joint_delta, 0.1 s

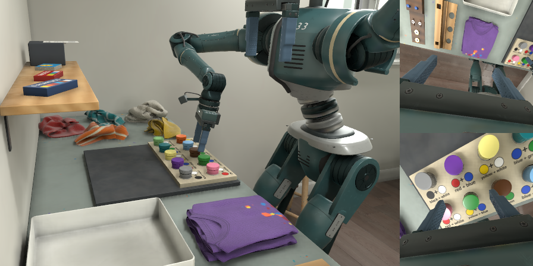R joints 84 42 -115 133 -126 77 -69, 322 -149 827, 21 -5 -98, -21 -98 0, 87. L joints -14 128 34 109 130 -91 36, 367 303 1161, 0 0 -100, 0 -100 0, 110. Torso joints 385. Base. Camera 739 903 1213, -35 -89 -30, -93 36 2

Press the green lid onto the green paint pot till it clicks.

R551507539465588500430523 B500500500
